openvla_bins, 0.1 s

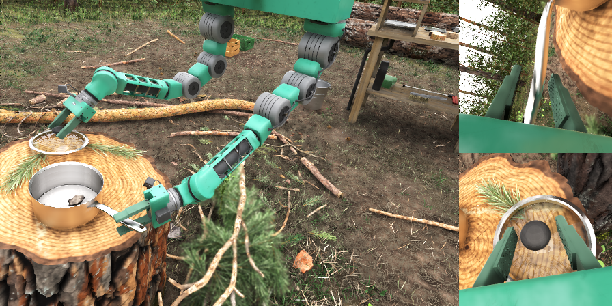R -588 -70 998, -62 76 -17, -71 -46 53, 60. L -284 183 743, -79 34 -51, -8 77 63, 42. Camera 1252, 7 -83 -55

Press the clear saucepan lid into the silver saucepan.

128 128 128 128 128 128 73 128 128 128 128 128 128 19
